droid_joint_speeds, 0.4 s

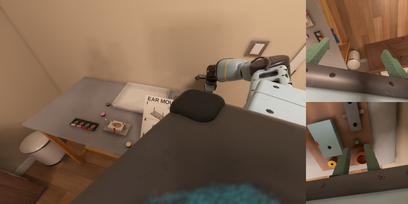R joints 99 91 -122 59 -71 61 -62, 244 -771 881, 0 0 -100, 44 -90 0, 30. L joints 121 31 -75 86 -74 115 -120, 459 175 1281, 0 0 -100, 0 100 0, 110. Torso joints 502. Base. Head -47 44. Camera 90 -60 1431, 49 -53 -69, -74 -68 0

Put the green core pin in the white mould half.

[-0.29, -0.20, -0.15, -0.19, 0.42, -0.28, -0.17, 0.73, 0.00, 0.00, 0.00, 0.00, 0.00, 0.00, 0.00, 0.00, 0.000, 0.000, 0.000, 0.000, 0.00, 0.00]
